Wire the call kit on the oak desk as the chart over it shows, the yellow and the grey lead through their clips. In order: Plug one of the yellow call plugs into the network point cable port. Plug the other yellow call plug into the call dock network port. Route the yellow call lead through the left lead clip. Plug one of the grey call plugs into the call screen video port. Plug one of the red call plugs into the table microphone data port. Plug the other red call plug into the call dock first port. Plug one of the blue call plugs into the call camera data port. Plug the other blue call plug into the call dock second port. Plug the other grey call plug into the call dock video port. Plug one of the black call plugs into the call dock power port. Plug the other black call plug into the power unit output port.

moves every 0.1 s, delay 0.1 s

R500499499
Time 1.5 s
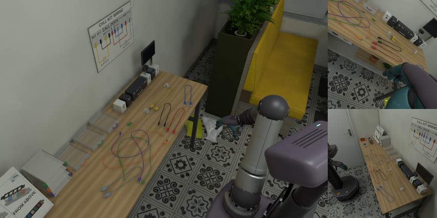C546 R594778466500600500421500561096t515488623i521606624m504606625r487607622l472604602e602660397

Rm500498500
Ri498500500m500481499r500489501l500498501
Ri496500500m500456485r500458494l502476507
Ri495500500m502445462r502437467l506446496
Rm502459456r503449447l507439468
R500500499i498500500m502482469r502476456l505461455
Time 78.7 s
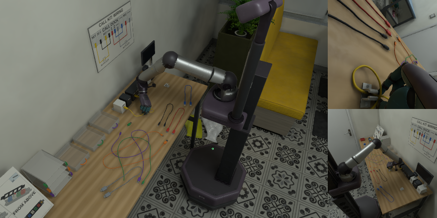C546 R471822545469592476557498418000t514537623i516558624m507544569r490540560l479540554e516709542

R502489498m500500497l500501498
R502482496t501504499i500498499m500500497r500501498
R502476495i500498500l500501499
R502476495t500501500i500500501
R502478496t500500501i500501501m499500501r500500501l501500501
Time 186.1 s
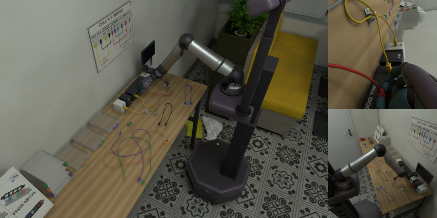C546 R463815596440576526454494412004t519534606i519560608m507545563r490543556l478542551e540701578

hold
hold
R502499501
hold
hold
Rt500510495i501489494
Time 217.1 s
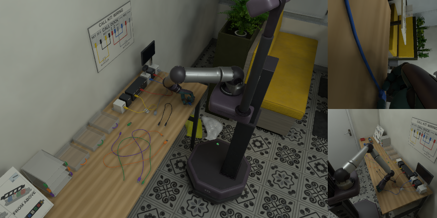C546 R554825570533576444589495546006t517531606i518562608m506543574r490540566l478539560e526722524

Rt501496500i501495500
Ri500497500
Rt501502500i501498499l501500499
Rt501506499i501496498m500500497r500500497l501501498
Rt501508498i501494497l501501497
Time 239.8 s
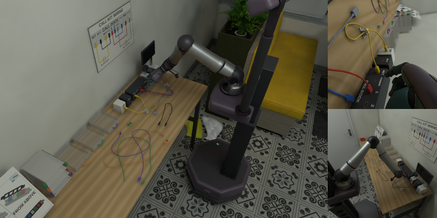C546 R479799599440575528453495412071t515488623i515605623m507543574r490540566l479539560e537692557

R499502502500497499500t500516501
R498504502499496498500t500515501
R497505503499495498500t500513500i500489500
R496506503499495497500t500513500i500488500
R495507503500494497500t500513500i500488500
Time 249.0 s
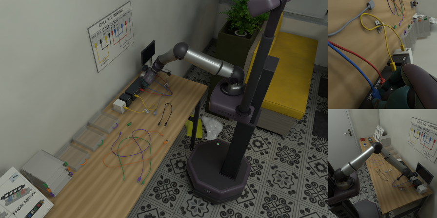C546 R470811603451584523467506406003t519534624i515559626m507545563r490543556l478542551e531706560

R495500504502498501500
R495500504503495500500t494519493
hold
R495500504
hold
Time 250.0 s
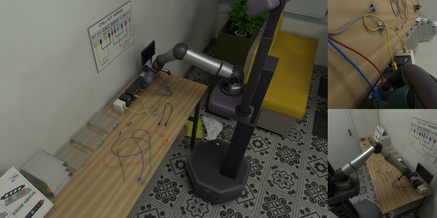C546 R470811604450584523471509405002t516534624i516558626m507545563r490543556l478542551e531706560

hold
R501500500t506517494i503483493
hold
hold
Rt503509497i501492497
Rt499500500i500501500
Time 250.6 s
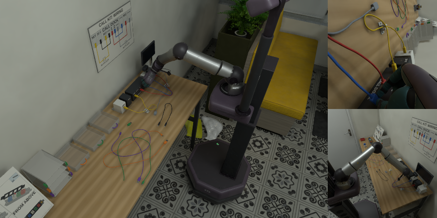C546 R470811603450583523471509405000t511537624i517553625m507545563r490543556l478542551e531706560

Rt500498500i500503500
Rt500496500i500504500
Rt501489500i498511500m500500502r500499502l500499501
Rt503488500i498511500m500497504r500500504l501497503
Rt505488500m500500505r500499504l500498505
Rt504497501m500500504r500499503
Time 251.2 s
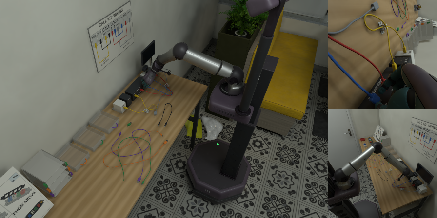C546 R470811604450583523471509405013t512526624i515564625m507543566r490543559l479540553e531706560

Rt502502501m499502505r500497504l500500502
Rm499500506r500498505l500500502
Rt500503500
Rm500499503
Rr500500501l501500502
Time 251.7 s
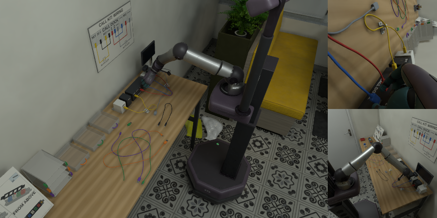C546 R470811603450583523471509405014t515526624i515567625m506544573r490540565l478539557e531706560

hold
hold
R502501502496501500500l500500501
R504502504493502500500
R505503506490502500500
R505503506491502500500
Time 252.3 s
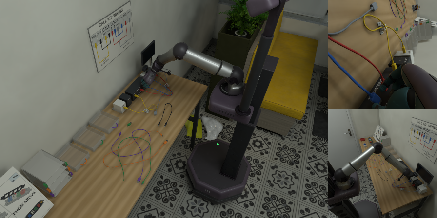C546 R470812604450584520470505405013t515527624i515567625m506543574r490540566l479539559e531708563

R504501504493501500500
R503500502496501500500
hold
hold
hold
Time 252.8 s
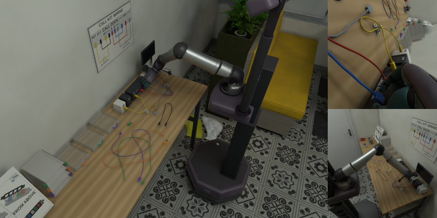C546 R471812605451586514469498405013t515527624i515567625m506543574r490540566l479539559e531709566

Rt500505500i500496500
hold
Ri501496500
Rt500504500i501495500
Rt500504500
Rt500504500i500495500
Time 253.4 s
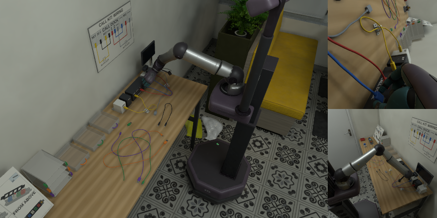C546 R471813605451586514469498405005t515532624i516562626m506543574r490540566l479539559e531709566

Rt500503499i500497499
Rt501507497i501492497m500500498r500501498l500500498
Rt501512495i502488495m500500497r500500497l501500497
Rt501512496m500500497
Rm500500497r500500497l501501497
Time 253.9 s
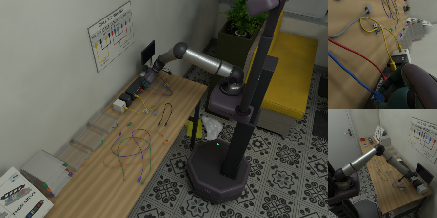C546 R471813605451586514469498405003t515534624i516560625m506543572r490540564l479539557e531709566

Rt501512497m500500497r500500497
Rm500500497l500500498
Rm500500497r500500497l500500498
hold
Rm500500497r500501497l500501498
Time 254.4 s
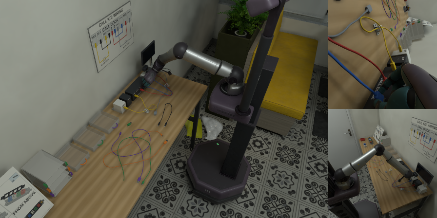C546 R471813605451586514469498405003t515534624i516560625m506544567r490540559l479540553e531709566

hold
R500499499500503500500t502519493i503481493m500501498l500501499
R499499497500508500500t504529487i505471487m500501498r499501499
R498498495500512500500t504530486i505471486l500501499
R497498494500513500500i506470485r500501499
R498498495500511500500r500501499
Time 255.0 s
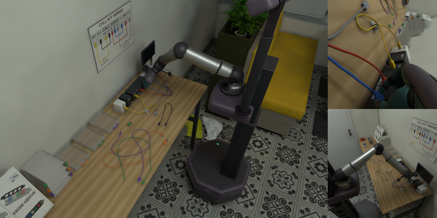C546 R471812604452586519459498409002t516535624i516560625m506545563r490542557l478542551e532707563

hold
hold
hold
hold
R498499501501499500500
R496499502502497500500
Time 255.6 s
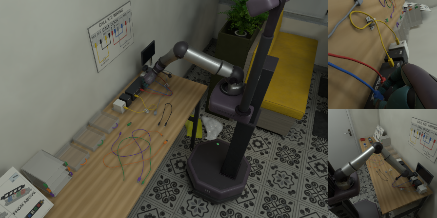C546 R471812603454586522454498411002t516535624i516560625m506545563r490542556l478542551e532705562

R494499502503496500500
R492499503503495499500
R492499504503495499500t499529487m500501499r500501499
R492499505503495499500
R493499505
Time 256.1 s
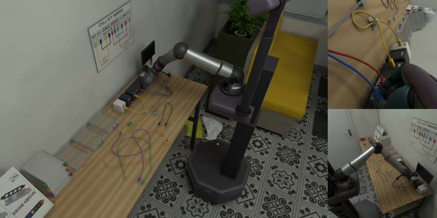C546 R469812603454586522459501409002t521536623i516560625m506545563r490543556l478542551e531707561

Rt495528487i506470485
R494499505
Rt498528487
hold
hold
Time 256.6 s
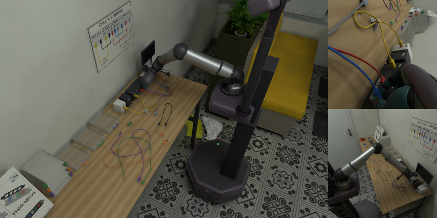C546 R469812604454586522461503408001t523537623i516560625m506546562r490543556l478542551e531707561

R496500506502497500500
R496500507504494500500
R496500507505492499500
R496499508504493499500
R496499507502497500500
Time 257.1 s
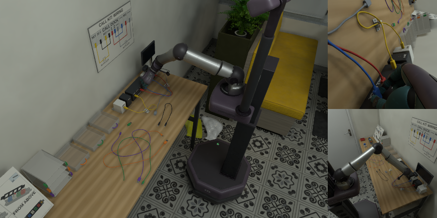C546 R469812604454586522467506406000t525538623i516561625m506546562r490543556l478542551e530708561

R495499506500501501500
hold
R496500506501501501500
hold
hold
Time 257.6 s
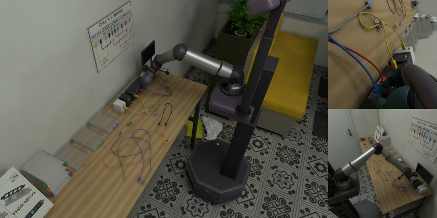C546 R468812604454586521468507405000t526540622i516561625m506546562r490543556l478542551e530709561

hold
R498500505502498501500
R499500505503496500500
R500500505504494500500
R500500506504494499500t493524489
hold
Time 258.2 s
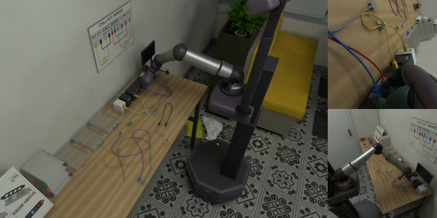C546 R468812604454586522473509404000t526540622i515562625m506546562r490543556l478542551e530709561

R499500506
R499500506
hold
hold
R500501503
R502501501
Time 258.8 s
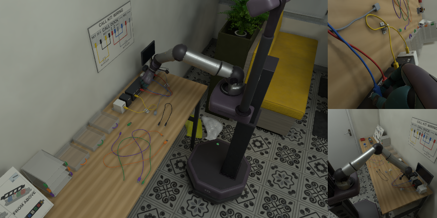C546 R468812604454586521476511404000t526541622i515562626m506546562r490543556l478542551e530709561

R503502498
R504502497501500500500
R504502497
hold
R503501498
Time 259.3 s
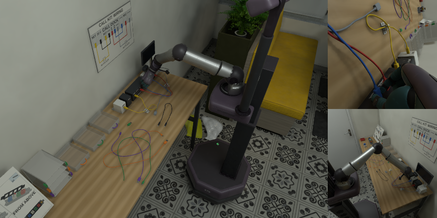C546 R469812604453586522475512404000t524539623i515562625m506546562r490543556l478542551e530708560

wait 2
Rt497513495i503483494
Rt500501500i500501500
Rt500498500i500502500
Rt500497500i500504500
Rt500497500i500504500
hold
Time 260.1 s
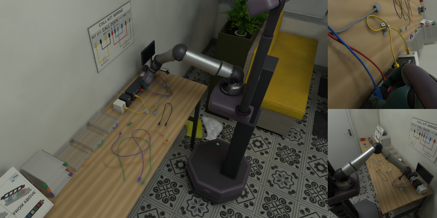C546 R469812603454586522475512404005t524535623i515564625m506545562r490543556l478542551e530708559

Ri499504500
R501500500i499504500
Ri499505500
hold
Ri500505501
Ri500505501
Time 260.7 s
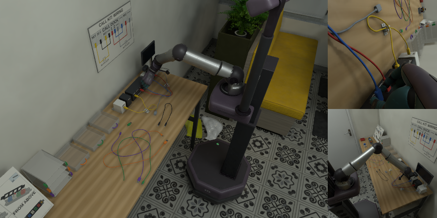C546 R469813603454586522475512404007t524534623i515566625m506545562r490543556l478542551e530708559

hold
Ri499505501
hold
R501499499501499500500
R501498499502496499500
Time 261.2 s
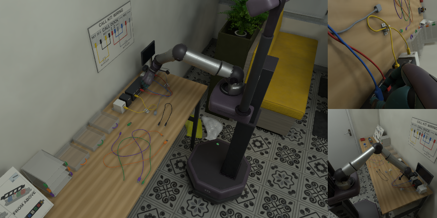C546 R469813604454586522475512404008t524534623i515567625m506545562r490543556l478542551e530708560

R502497500503495499500
hold
hold
Ri500503500
hold
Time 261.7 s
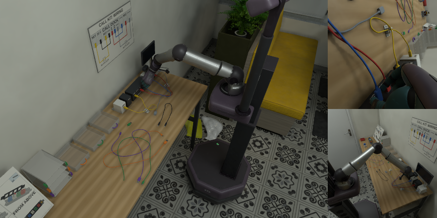C546 R470812604454586522480514403008t524534623i515569626m506545562r490543556l478542551e530708559

Ri500502500
hold
Rt491501501i501495500m500498512r500497510l501497509
hold
Ri501494500
R501500500t497499500i500494500r500500503l500500502
Rt500511497i501489497m500500499r500501500l500500499
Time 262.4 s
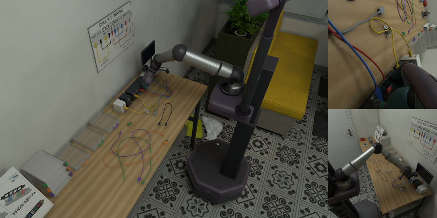C546 R470812603454586522480514403005t517534625i516565626m506543574r490540565l479539560e530708559

Rt501523491i503479492m500500497r500500497l500500497
Rt503532485i505471486l501500497
Rm500500497r500500497
Rt502532485i505472487m500500497r500500497l501501497
Rm500500497
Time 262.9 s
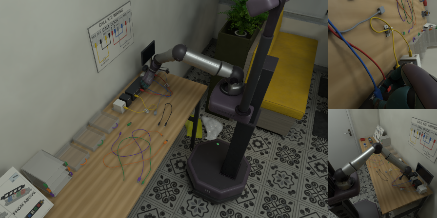C546 R470812604454586523480515403002t518536624i517562625m507544571r490540562l479539557e530708559

Rm500500497r500500497l500500498
Rm500500497r500500497l500500498
hold
Rm500500497r500501498l500501498
hold
R500499500
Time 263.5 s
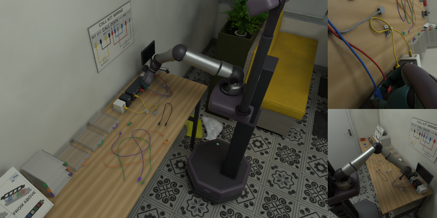C546 R470812604454586523480514403002t517536624i516561625m507544565r490541557l479540552e530708559

R499499501m500501498r499501499l500501499
R497499502
R496499504
R495499504t502531485r500501499l500501499
hold
hold
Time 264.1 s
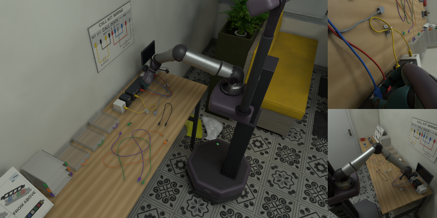C546 R469812604454586522480514403001t519537624i516562625m507545563r490542556l478542551e530709559

hold
hold
R498499503501499500500t498529486i505471486r500501500
R498499504502497500500
R497499504
R497499505
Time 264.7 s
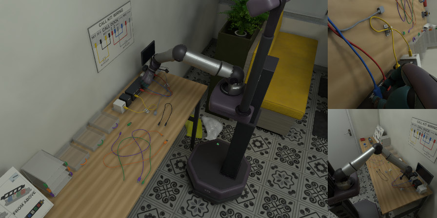C546 R469812604454586522482515403000t520538623i515562625m507545563r490543556l478542551e530710560

hold
R497499504
hold
Rt497527487i506469486
hold
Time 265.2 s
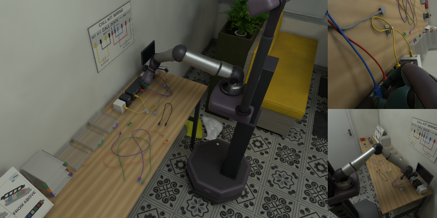C546 R468812605454586522483515403000t520539623i515563625m507545563r490543556l478542551e530710560

hold
R498500502
R497500502
hold
R497499503
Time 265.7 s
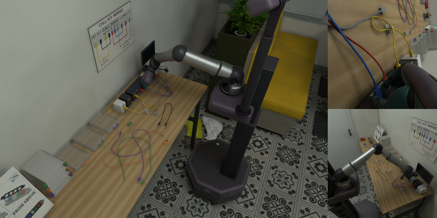C546 R468812605454586522483516403000t520539623i515563625m507545563r490543556l478542551e530710560

hold
Rt496527487i506469485
R497500503
hold
hold
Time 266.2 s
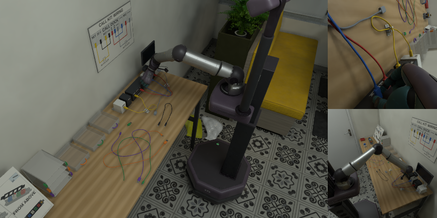C546 R468812605454586522483516403000t520538623i516563625m507545563r490543556l478542551e530710560

hold
R499500501500502501500
R501500500498505502500
R502500499497506502500
R503500498497506502500
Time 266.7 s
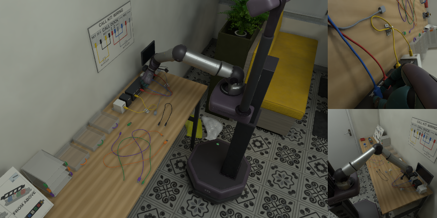C546 R469812605454586522480514403000t518538623i516563625m507545563r490543556l478542551e530709560

hold
R502499499499503501500
R501499499
hold
hold
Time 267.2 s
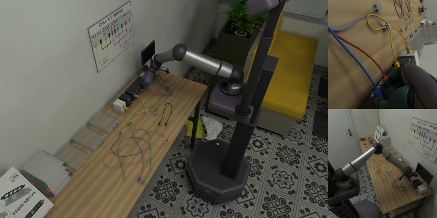C546 R469812605454586522475512404001t516538624i515562625m507545563r490543556l478542551e530708560

Rt499522491i504476490
Rt499508498i501492498
Rt500499500i500501500
Rt500497500i500503500
Rt500497499i500504500
hold
Ri500500499
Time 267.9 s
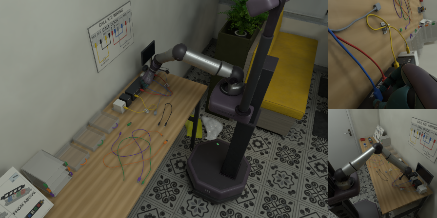C546 R469812604454586522475512404008t516533624i515566625m507545563r490543556l478542551e530708560

Ri500498500
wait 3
Rt500497501m500500502r500499502l500499501
Rt499496501i500501500m500497504r500500504l501497503
Rt499496501m500499507r500499504l500499504
Rm500500504r500498506l500499503
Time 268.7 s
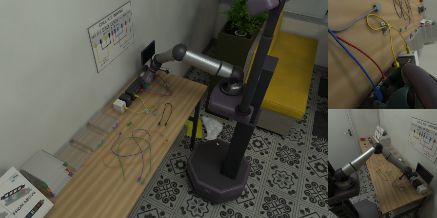C546 R469812605454586522475512404009t516530624i515565625m507543566r490542559l478540553e530708560

R502497500t499495500i500504500m500500503r500498505l500499506
R504489499t499494500m500500502r500499504
R508479497t499494500e503486491
R515471493498504502500t499495500m499500502r500500502l501500501
R523468488495509503500t500499500m499500502
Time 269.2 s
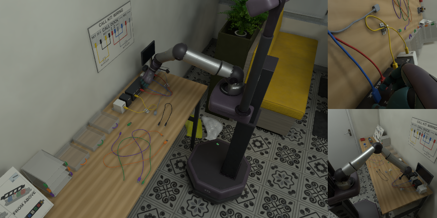C546 R470809604454586522475512404018t515524624i515569625m507543570r490541565l478539559e531704558

R530470483492512504500t500501500m500500502
R534474477490512504500m500500502
R531482473491503503500
R524488471493492502500m500501502
R516495472496482501500
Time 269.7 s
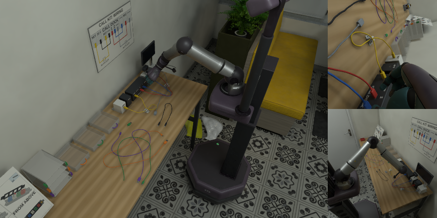C546 R481798596452586519464501407018t515524624i515570625m506543573r490540566l479539559e537691554

R510499475498477500500
R507501477499475500500
R506501478500474499500
R506502478500474499500
R506501479500474499500
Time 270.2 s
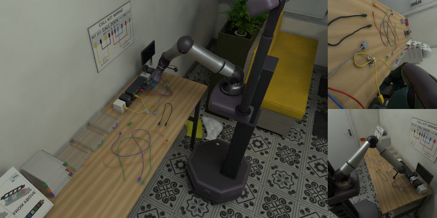C546 R484798586449586502494499400018t515524624i515570625m506544574r490540566l479539559e536693554

R505502479500474500500
R505501479500474500500
R504502479500474500500
R504501479500474499500
R505501479499474499500
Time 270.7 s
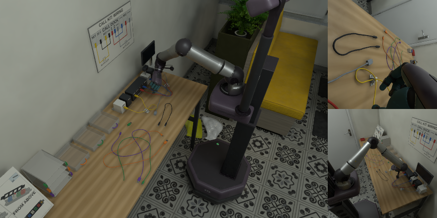C546 R486799576451586484529499404018t515524624i515570625m506544574r490540566l479539559e533697553

R505501479500474499500
R505502479500474500500
R504501478500474500500
R504502478500474500500
R504502478500474499500
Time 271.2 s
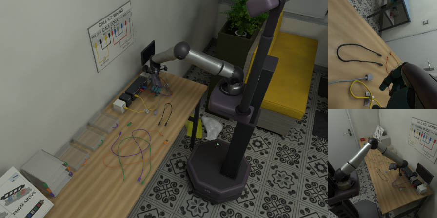C546 R488800567460586468561499421018t515524624i515570625m506544574r490540566l479539559e531700549

R503502477500475499500e493514483
R504503477500475500500
R504506475500475500500
R504510473500474500500
R504517471500474500500
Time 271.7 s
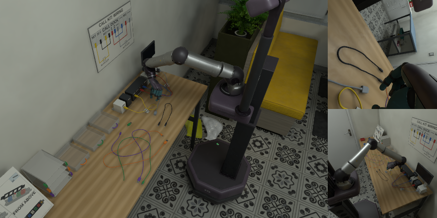C546 R489801558474586457584498446018t515524624i515570625m506544574r490540566l479539559e529705542

R504523470500475499500
R504524474500480500500
R503521479500485500500
R503514487500491500500
hold
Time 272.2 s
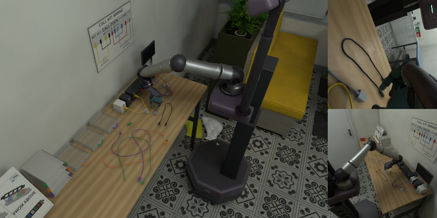C546 R491810547488587451596498472018t515524624i515570625m506544574r490540566l479539559e527712535

hold
hold
hold
R502507502500498500500t500503500i500496500
R502514503500496500500t501508499i501493499m500500499r500500499
